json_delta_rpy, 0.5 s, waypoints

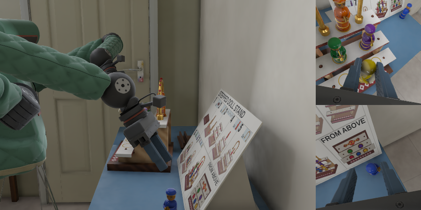R 411 -801 166, 44 -34 -83, -61 -80 0, 44. L 453 -339 232, 25 -67 -70, -94 -34 0, 25. Camera 119 -1446 468, 38 90 -22, 92 -39 -1

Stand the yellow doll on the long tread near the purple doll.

{"right": {"position": {"x": 0.1, "y": 0.2, "z": 0.1}}, "left": {"position": {"x": -19.5, "y": -74.1, "z": -49.6}, "rotation": {"roll": -0.4, "pitch": 0.0, "yaw": -17.5}, "grip": 0.17}}
